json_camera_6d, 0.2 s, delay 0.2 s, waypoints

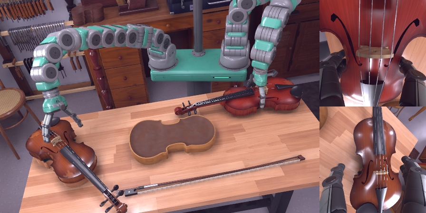R -385 99 1155, 20 93 29, -70 35 -63, 126, tips 0 -75 145, 12 74 147, -12 73 147. L 455 -48 1360, 11 73 67, 14 66 -74, 116, tips 0 67 146, 12 -66 147, -12 -67 147. Camera 969, -11 -73 -67
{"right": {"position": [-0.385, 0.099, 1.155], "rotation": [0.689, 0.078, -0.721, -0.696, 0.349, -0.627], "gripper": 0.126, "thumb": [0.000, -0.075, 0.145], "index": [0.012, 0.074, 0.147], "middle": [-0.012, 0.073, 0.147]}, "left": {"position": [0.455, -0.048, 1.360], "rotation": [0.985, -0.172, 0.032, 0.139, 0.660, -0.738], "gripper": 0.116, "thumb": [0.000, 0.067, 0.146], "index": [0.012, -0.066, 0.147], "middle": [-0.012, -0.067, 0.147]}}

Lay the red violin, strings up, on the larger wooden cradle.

{"right": {"position": [-0.384, 0.099, 1.155], "rotation": [0.689, 0.078, -0.721, -0.696, 0.349, -0.627], "gripper": 0.126, "thumb": [0.000, -0.075, 0.145], "index": [0.012, 0.074, 0.147], "middle": [-0.012, 0.074, 0.146]}, "left": {"position": [0.448, -0.081, 1.328], "rotation": [0.984, -0.175, 0.040, 0.146, 0.655, -0.742], "gripper": 0.101, "thumb": [0.000, 0.040, 0.149], "index": [0.012, -0.044, 0.150], "middle": [-0.012, -0.044, 0.150]}}
